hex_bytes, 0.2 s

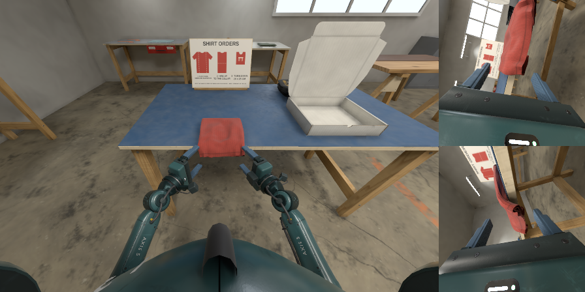R 98 423 398, -46 6 88, 0 100 -7, 88. L -88 421 396, 47 6 88, 3 100 -8, 88. Base. Head 0 42. Camera 424, 0 67 74, 100 0 0

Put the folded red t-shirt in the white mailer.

80881182A8198017F42C67FD81282D7FE7FE81E2BA800800800800800
